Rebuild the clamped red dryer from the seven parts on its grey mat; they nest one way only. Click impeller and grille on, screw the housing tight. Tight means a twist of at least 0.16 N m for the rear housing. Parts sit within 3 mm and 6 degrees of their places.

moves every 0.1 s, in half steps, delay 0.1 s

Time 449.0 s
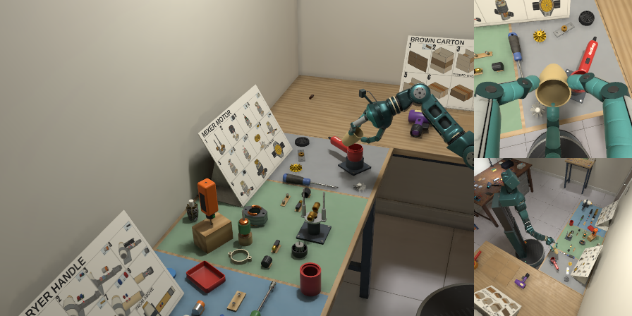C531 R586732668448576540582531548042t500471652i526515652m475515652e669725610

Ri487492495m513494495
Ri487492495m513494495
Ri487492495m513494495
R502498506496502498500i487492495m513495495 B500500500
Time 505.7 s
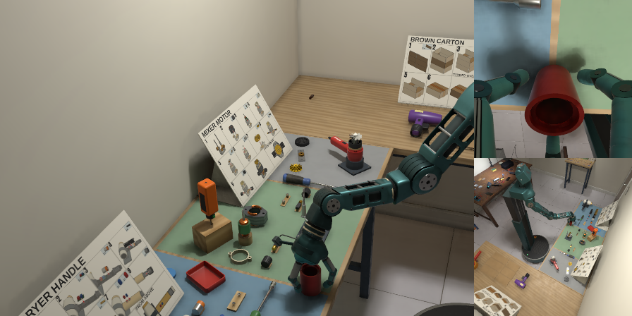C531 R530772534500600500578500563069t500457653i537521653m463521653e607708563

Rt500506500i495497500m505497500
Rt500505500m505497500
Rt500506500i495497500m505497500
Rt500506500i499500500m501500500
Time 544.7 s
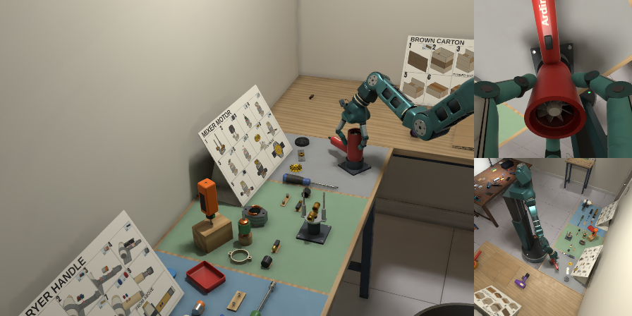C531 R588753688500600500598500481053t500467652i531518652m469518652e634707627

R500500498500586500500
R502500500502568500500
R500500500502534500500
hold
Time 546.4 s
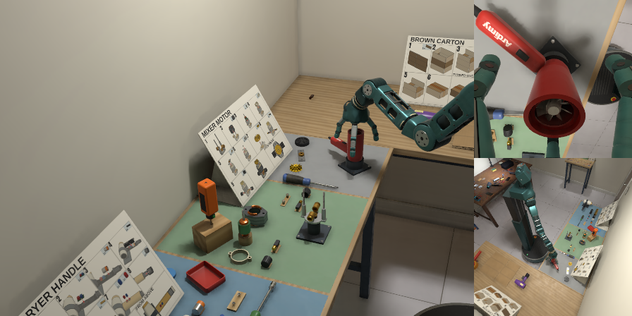C531 R588753688500600500569500428148t500417653i572542653m428542653e633711620

hold
R500492500500496500500t500510500i496497500m505497500
R500476500500488500500t500514500i491495500m510494500
R500460500500480500500i490494500m510494500
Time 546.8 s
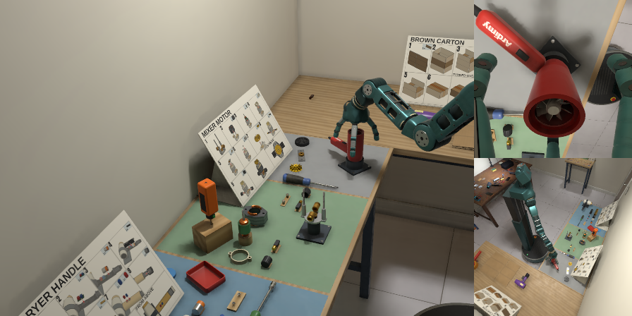C531 R588752688500600500570500429148t500416653i572541653m428541652e633711621

R500446500500474500500t500508500i491495500m510494500
R500430500502472502500t500505500i491495500m510494500
R500416498508472505500t500505500i491495500m510494500
R497410490513476507500t500505500i491495500m510494500
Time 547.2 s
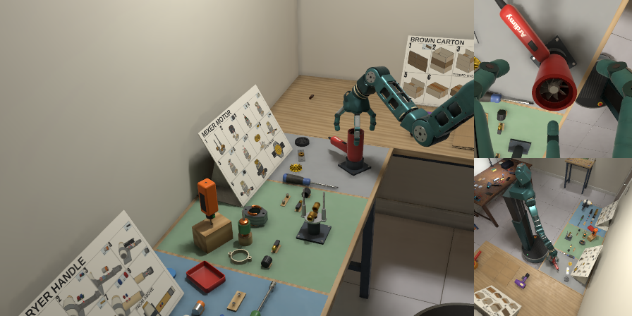C531 R588741688499600501582502442121t500431653i560534653m442534653e633709624

R489408481521482512500t500507500i491495500m510494500
R484416471525484516500t500508500i491495500m510494500
R479430462525484516500t500508500i491495500m510494500
R472444454525484516500t500508500i490494500m510494496
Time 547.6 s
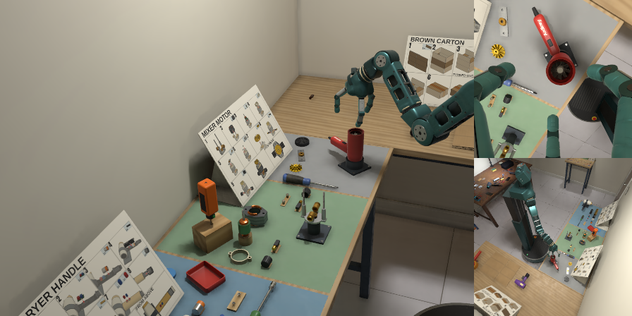C531 R586721685489598516589517457098t500438653i549528653m454527653e633709623

R464456445525482518500t500508499i490494496m510494491
R457470434523480520500t500508499i490494491m508495490
R452482424523480518500t500509500i490494487
R446490418517478519500t500512494i496498493m504498493
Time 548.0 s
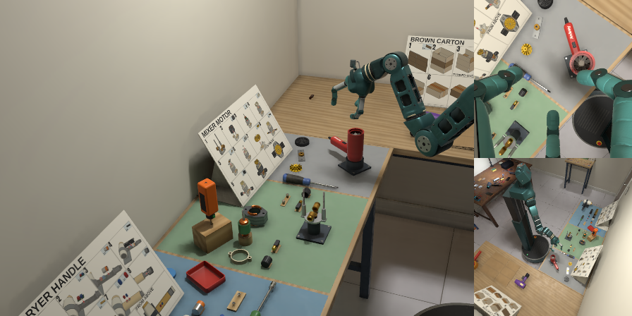C531 R578711674473591532590536474071t500448652i536521649m467519645e634715615

R442496415510476521500t500512491i496498494m503498496
R444502417508478521500t500509491m502499497
R448504422509482519500t500505493
R457502434509488517500t500503495
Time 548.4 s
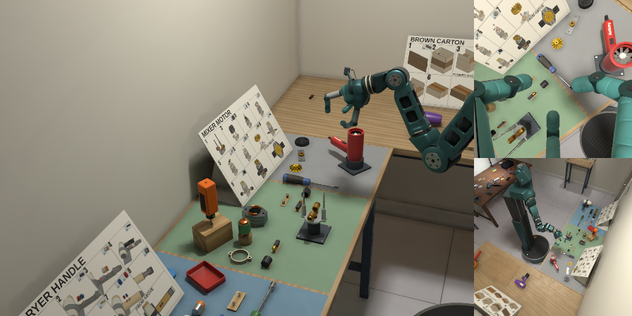C531 R566710655455582535586550493054t500463644i530517640m471517639e636721602

R468500451507492511500t500502499i499499499m502499499
R480500468504496506500t500502502i495497498m505497498
R491500487502498502500t500500499i501500500m499500500
Rt500500498
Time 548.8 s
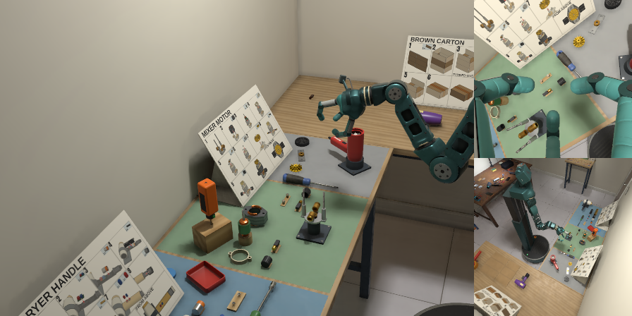C531 R558709644446576536582558502049t500466641i528516638m472516638e639723594

Rt500500497
hold
B501500503
B506500510
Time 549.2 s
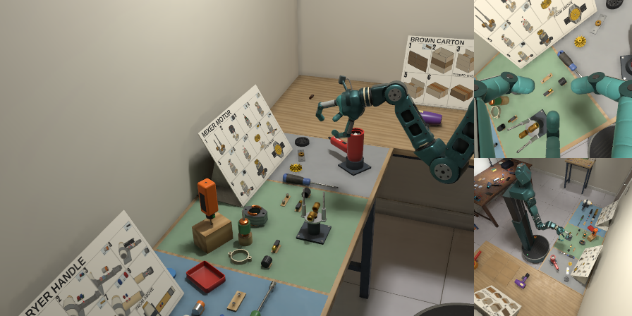C531 R558710644446576536582558502051t500466638i529517639m471517638e639723594

B512500522
B519501534
R494504500 B525501545
R494502498 B530501553
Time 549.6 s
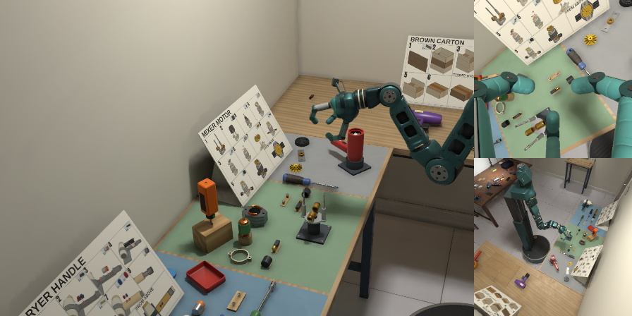C531 R550709637443576532581558507051t500466638i529517639m471517638e633723593

B534502560
R498500498 B538502568
B541503573
B542503577
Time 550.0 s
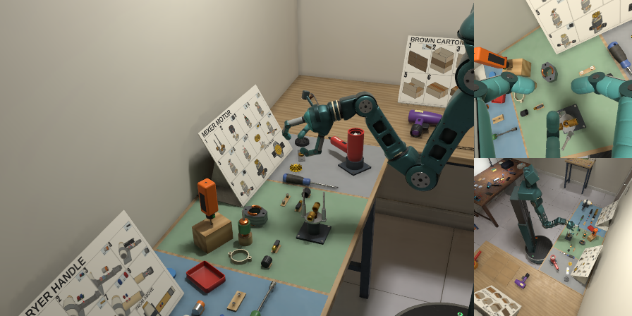C531 R525709615439576522579558522051t500466638i529517639m471517638e616723586

R498502496 B543503577
R500500496 B543503576
B543503575
B540503572
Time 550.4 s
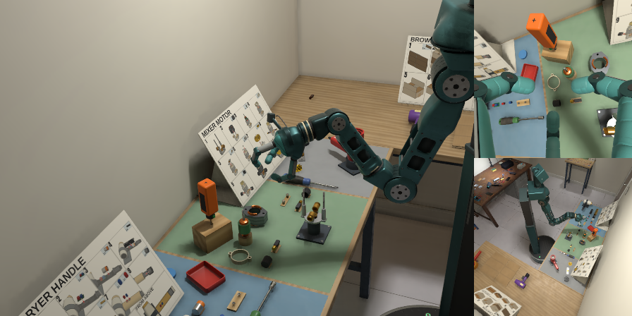C531 R501710579435576507572557539051t500466638i529517639m471517638e596724572

B537503566
B533502559
B529502550
R502498502 B523501541
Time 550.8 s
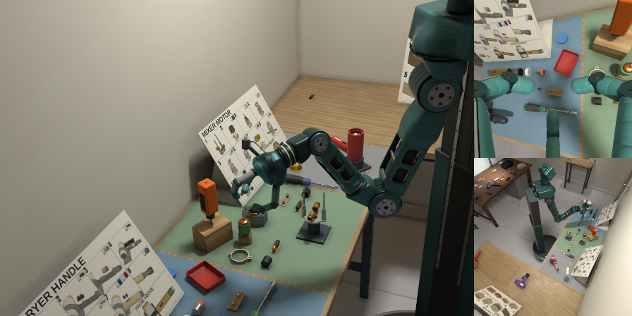C531 R487710544435576494562557553051t500466638i529517639m471517638e581724557

R502498504 B517501530
B511501519
R504498504 B505501509
R504498504 B505501495
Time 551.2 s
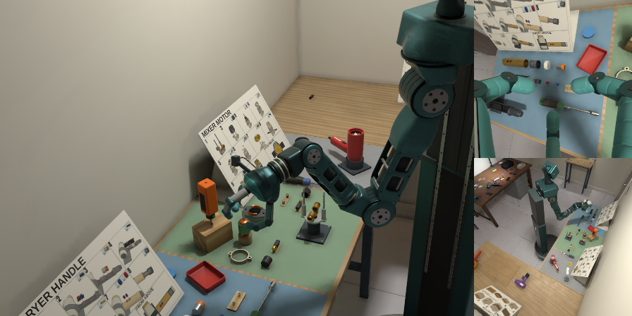C531 R482710527436576487557557559051t500466638i529517639m471517638e575723549

B511501481
B521500465
R492504499 B529499450
B535499438
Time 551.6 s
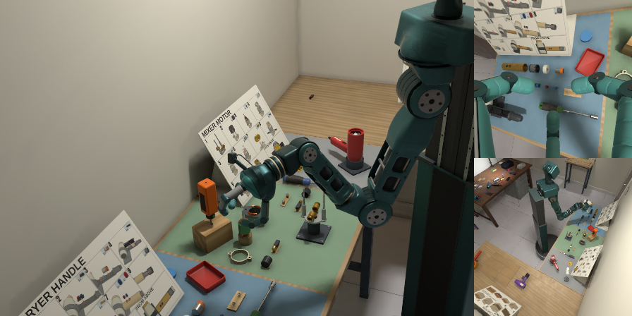C531 R479709532435576490559558556051t500466638i529517639m471517638e571724549

B540498430
R500500504 B543497424
B543497423
B541497427
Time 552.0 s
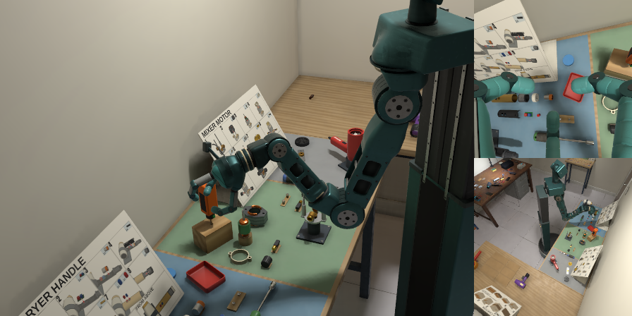C531 R459710551435576503569558544051t500466638i529517639m471517638e554724550

B538497433
B533498442
R502498500 B526498455
B518499469
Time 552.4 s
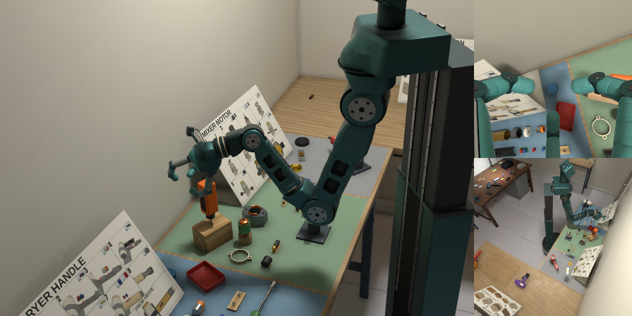C531 R445710575437576515576557530051t500466638i529517639m471517638e539723556

R504498498 B509499485
R504498496
hold
hold
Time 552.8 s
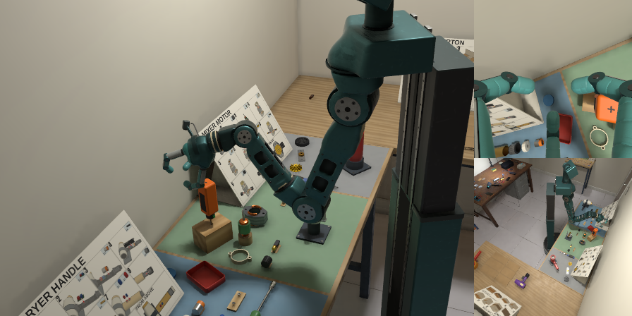C531 R442710583438576519578557525051t500466638i529517639m471517638e534723558

hold
hold
hold
hold
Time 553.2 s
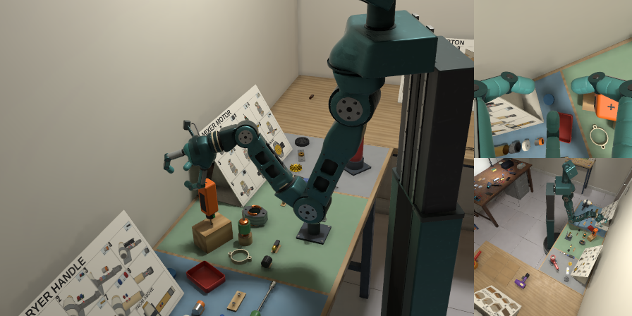C531 R442710582438576519578557525051t500466638i529517639m471517638e534724557

hold
R488500479498500496500 B500500500
R473500458497498492500
R459504439493496487500
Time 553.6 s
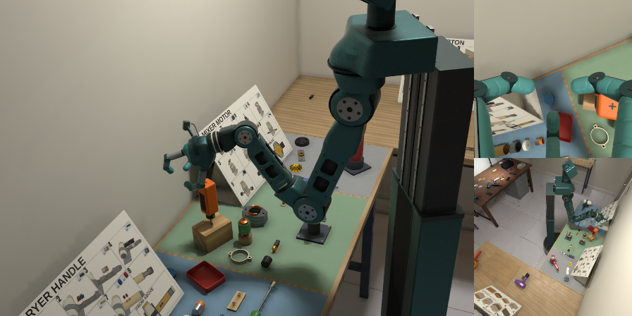C531 R441710579439577518579556525051t500466638i529517639m471517638e531723557

R454512428487496485500
R461546439485494483500
R471580456487494483500
R480600470490494479500
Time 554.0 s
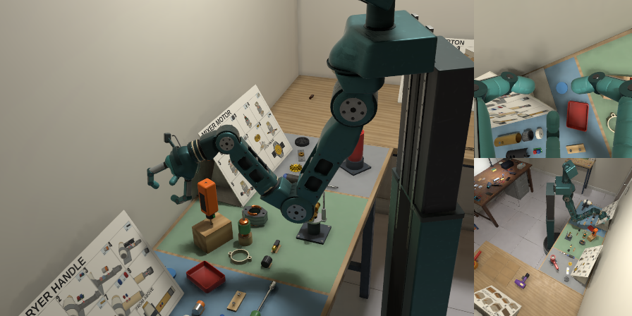C531 R432717566449585509584548523051t500466638i529517639m471517638e525721554

R486602479494496473500
R487600483496496470500
R487598485495496465500
R487598487495496463500
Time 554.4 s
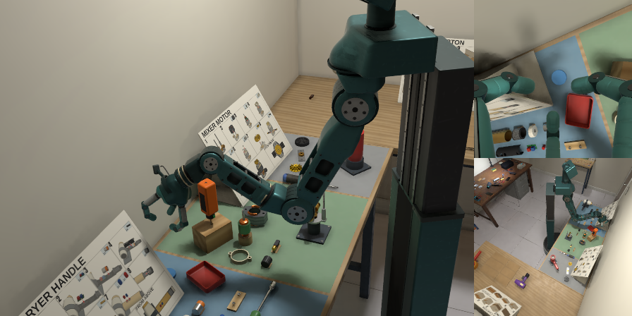C531 R430737561464593504591534524051t500466638i529517639m471517638e524720553

R489596487497496466500
R491594489496498470500
R491586489498498474500
R493568491499498482500
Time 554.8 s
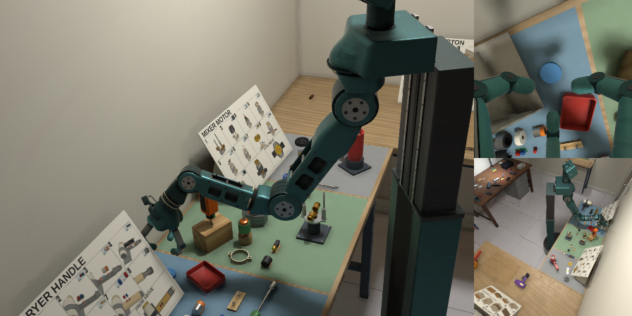C531 R428761558493600501596507526051t500466638i529517639m471517638e512714553

R496550494499498490500
R500526498498500496500
hold
hold
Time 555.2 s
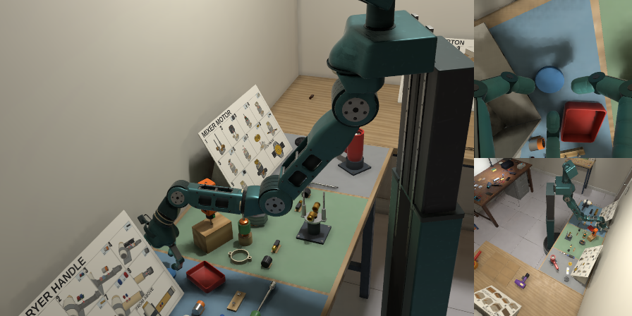C531 R427770557500600500596500527051t500466638i529517639m471517638e510712553

R500500500
R498502498
R494508494
R493516491
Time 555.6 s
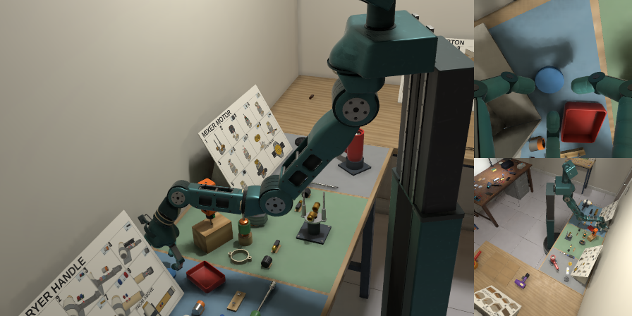C531 R427770557500600500596500527051t500466638i529517639m471517638e510712553

R494530494
R498538496
R500540498
R500536500
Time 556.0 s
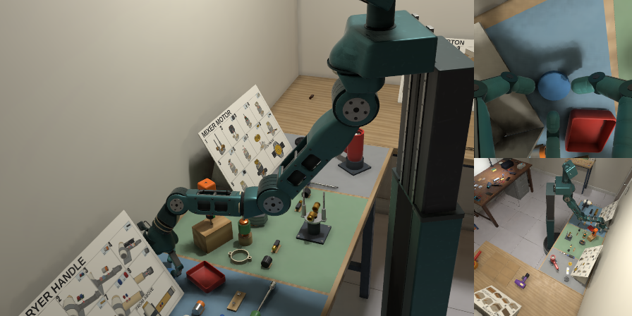C531 R426776556500600500596500526051t500466638i529517639m471517638e508711553

R500522500
hold
hold
hold
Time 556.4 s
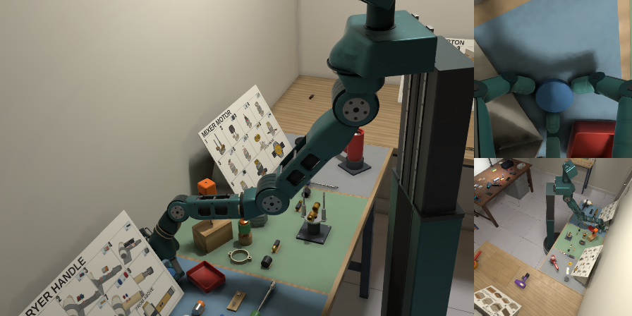C531 R426781556500600500596500527051t500466638i529517639m471517638e508711553

Rt500506498i496498498m505497498
hold
Ri496498498
Rt500498500i499499499m501500499
Rt500501499i495497497m505497497
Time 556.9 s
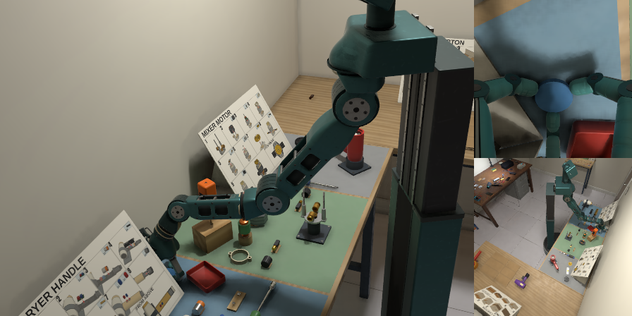C531 R426781556500600500596500527045t500471637i527516637m473515637e508711553

Rt500505497i491495495m509495495
Rt500507496i490494494m510494494
Ri491495495m509495495
Ri491495496m508495496
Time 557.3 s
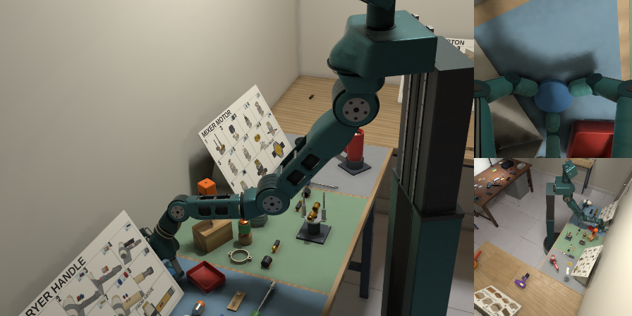C531 R426781556500600500596500527043t500471636i526515636m475515636e508711553

hold
Rt500505498
hold
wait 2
R500492500
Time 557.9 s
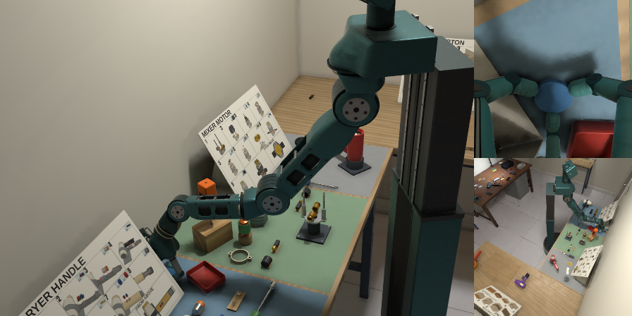C531 R426781556500600500596500527042t500471636i526515636m475515635e508711553

R500478500
R500466500
R500460500
R500462500
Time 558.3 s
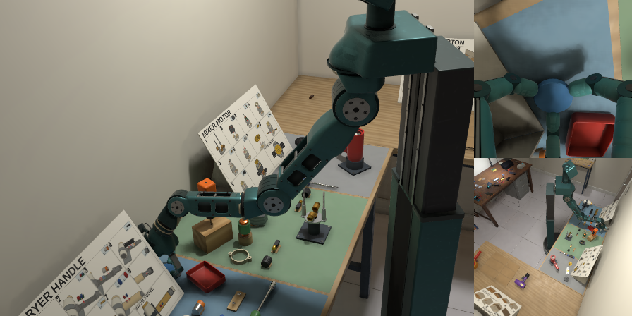C531 R426775555500600500596500527042t500471636i526515636m475515635e509711553

R500468500
R500478500
R500490500
hold
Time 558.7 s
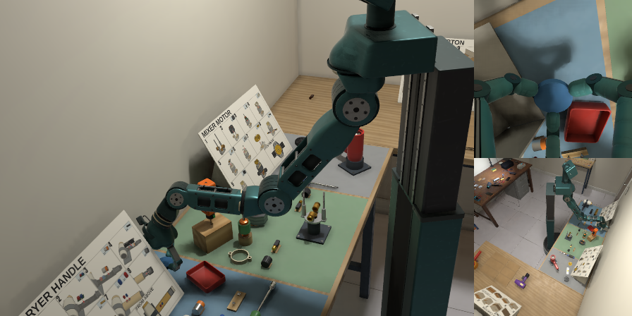C531 R426769556500600500596500526042t500471636i526515636m475515635e509712553

hold
R500476500502500506500
R502450500501498512500
R504430500502498522500
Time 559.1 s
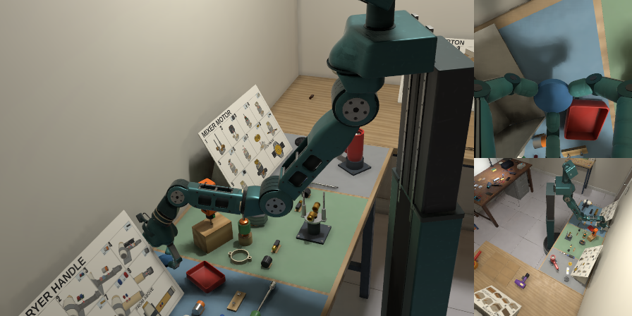C531 R426764556495600500596505527042t500471636i526515636m475515635e511713552

R506418500504498530500t500506497i492494496m508495496
R508410501503496534500i492494496m508495496
R508406501503496534500i492494496m507495496
R508400503504496530500i492494496m507494496
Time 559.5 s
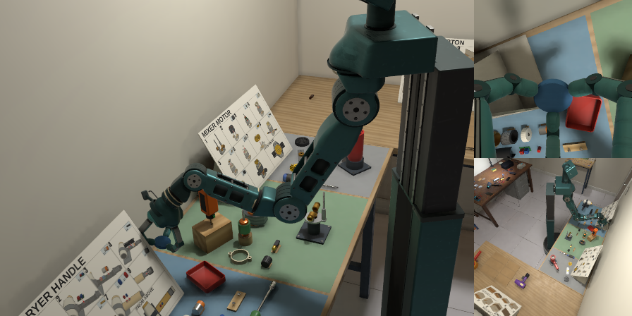C531 R427747556474596502592525529042t500471636i526515636m475515635e519718552

R510396505506496527500i492494496m507494496
R515396507508496529500i492494496m507494496
R525406510509496533500i492494496m507494496
R541428517509496533500i493494496m507494496
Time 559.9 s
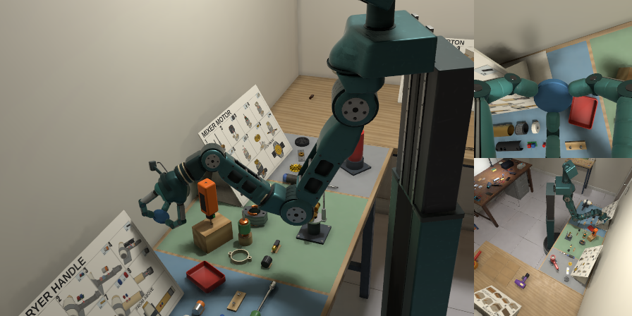C531 R430722557449586506582546534042t500471636i526515636m475515635e525721552

R554454522508498529500i493494496m507494496
R554478524504500520500i493494496m507494496
R545494520503500512500i493494496m507494496
R523502512i493494497m507494496
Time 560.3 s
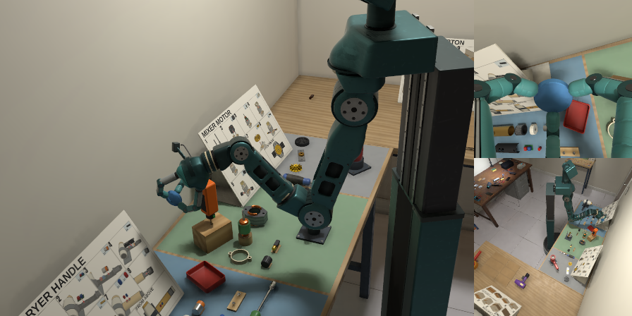C531 R441715562436576509573557537042t500471636i526515636m475515635e539725552

Ri493494497m507494496
Ri493494497m507494496
Ri493494496m507494496
Ri493493496m507494496
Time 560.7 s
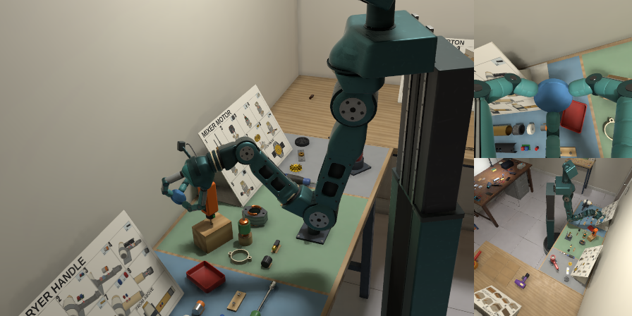C531 R441716563436576509573557537042t500471636i526515636m475515635e540725552

Ri493493496m507494496 B495500500
Ri493493496m507494496 B486500500
R504498500i493493496m507494496 B476500500
Ri493493496m507494496 B467500500
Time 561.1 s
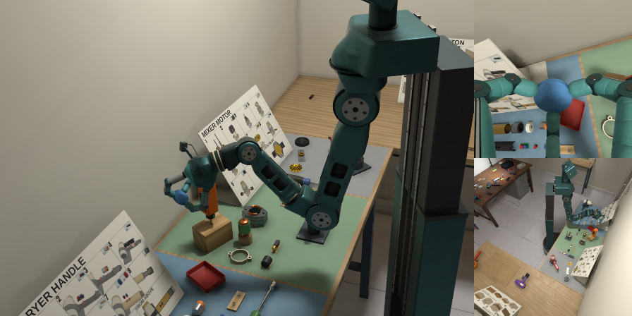C531 R446716563436576509573557537042t500471636i526515636m475515635e545725552

Ri493493496m507494496 B458500500
Ri493493496m507494496 B450500500
Ri493493496m507494496 B444500500
Ri493493496m507494496 B439500500
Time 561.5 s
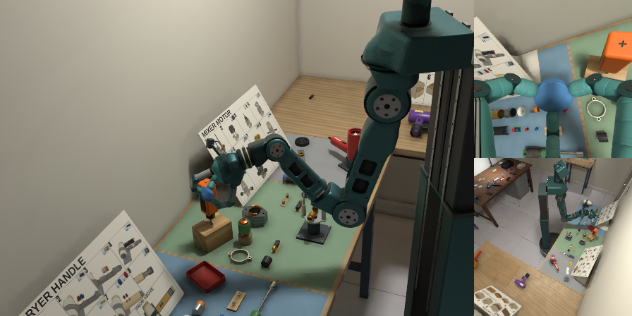C531 R464716564436576509573557537042t500471636i526515636m475515635e559725553

Ri493493496m507494496 B436500500
Ri493493496m507494496 B433500500
Ri493493496m507494496 B431500500
Ri493493496m507494496 B432500500
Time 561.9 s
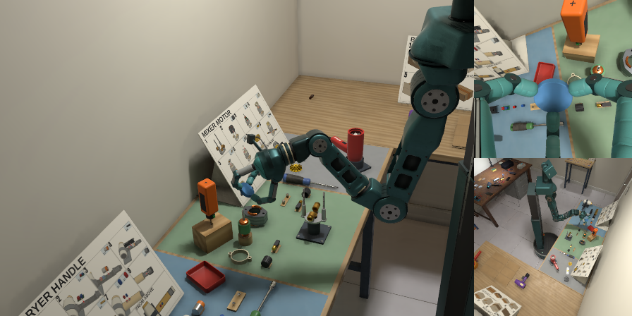C531 R493716566436576509573557537042t500471636i526515636m475515635e587725555

Ri493493496m507494496 B434500500
Ri493493496m507494496 B438500501
Ri493493496m507494496 B442500501
Ri493493496m507494496 B448500500
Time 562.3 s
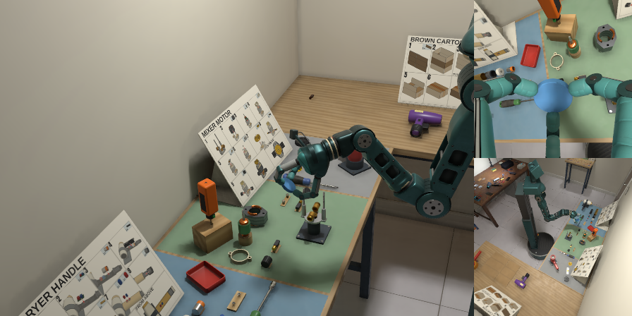C531 R521715568436576509573557538042t500471636i526515636m475515635e616725558

Ri493493496m507494496 B456500500
Ri493493496m507494496 B465500500
Ri493493496m507494496 B474500500
Ri493493496m507494496 B483500500
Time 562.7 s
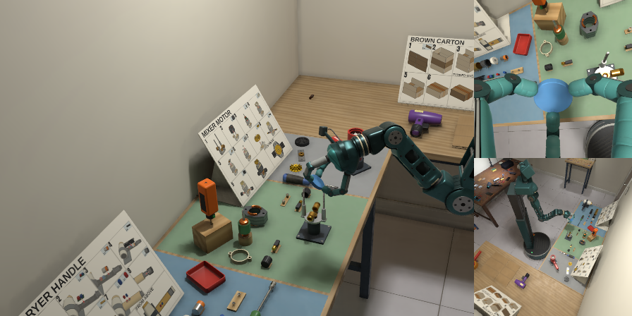C531 R540715570436576509573557538042t500471636i526515636m475515635e638725559

Ri493493496m507494496
Ri493493496m507494496 B502500496
Ri493493496m507494496 B510500487
Ri493493497m506494497 B518500476
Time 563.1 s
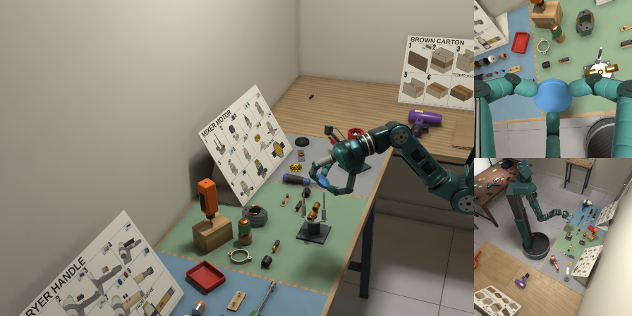C531 R541715571436576509573557537042t500471636i526515636m475515635e639725560

R496502502i493493497m506494497 B526499465
Ri493493497m506494497 B532499455
Ri493493496m507494496 B538498448
R498502502i493493496m507494496 B544498441
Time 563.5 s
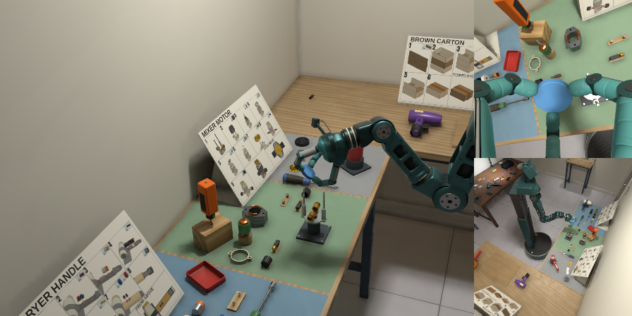C531 R532716586437576517577557528042t500471636i526515636m475515636e629725563

Ri493493496m506494496 B550497434
R498502504i493492496m506494497 B553497428
Ri493492496m506494497 B556496424
Ri493492496m506494497 B558496422
